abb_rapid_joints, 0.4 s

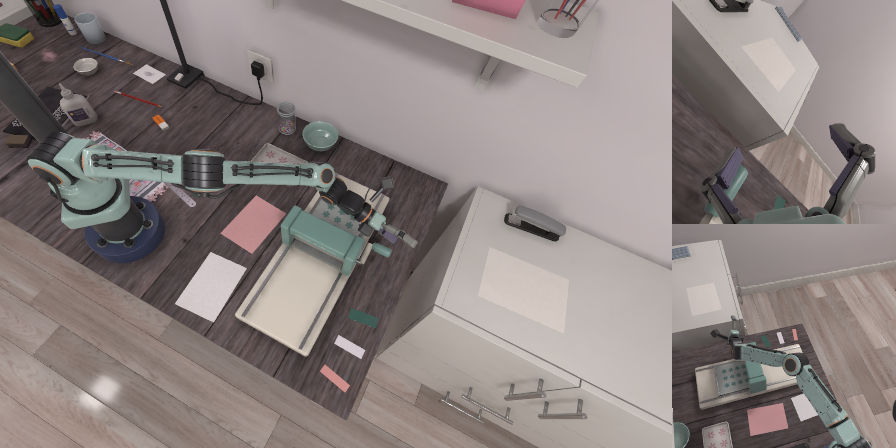R joints 33 74 43 58 37 -27 98, 619 -276 146, 68 -62 -40, 0 -54 84, 92. Camera 313 -538 822, 22 45 -87, 95 -30 8
MoveAbsJ [32.8,74.3,42.8,58.0,37.4,-27.5,98.1], vmax, fine, tool0;
g_MoveTo 92.0;

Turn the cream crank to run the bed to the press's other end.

MoveAbsJ [16.7,88.4,41.8,35.8,57.1,-36.7,102.4], vmax, fine, tool0;
